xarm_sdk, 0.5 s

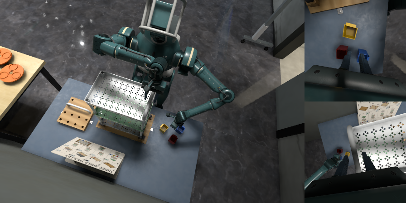R 407 71 1212, 32 1 -95, 0 -100 -1, 42. L 360 295 791, 0 0 -100, -92 38 0, 26. Base. Camera 763 111 1949, -42 -3 -91, -30 95 10
right.set_servo_cartesian([407.0, 70.5, 1211.8, -179.4, -18.6, -0.5])
right.set_gripper_position(321)
left.set_servo_cartesian([360.1, 294.7, 790.8, -180.0, -0.1, -112.6])
left.set_gripper_position(197)
base.move(0.0, 0.0, 0.0)

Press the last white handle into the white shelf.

right.set_servo_cartesian([411.2, -3.8, 1250.5, -178.4, -17.6, -10.3])
left.set_servo_cartesian([360.1, 294.7, 790.7, -180.0, -0.1, -112.6])
